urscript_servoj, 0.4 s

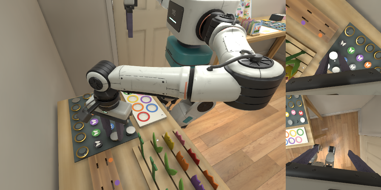R joints 116 40 -88 117 -64 97 -101, 348 -134 1030, 0 0 -100, 0 -100 0, 128. L joints 93 70 -101 97 -90 81 -91, 450 409 835, 0 0 -100, 88 -47 0, 36. Torso joints 309. Base. Camera 398 703 1285, -12 -74 -67, -99 14 2
servoj([2.0258, 0.6917, -1.5422, 2.0446, -1.1106, 1.6865, -1.7556]) # right
rq_move(0) # right
servoj([1.6285, 1.2195, -1.7695, 1.6893, -1.5672, 1.4209, -1.5898]) # left
rq_move(183) # left
set_torso([0.309])
set_base([0.000, 0.000, 0.0000])

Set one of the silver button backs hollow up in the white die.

servoj([1.6600, 1.3025, -1.7412, 1.9209, -1.5765, 1.4804, -1.4405]) # left
rq_move(193) # left
set_base([0.000, 0.000, 0.0001])
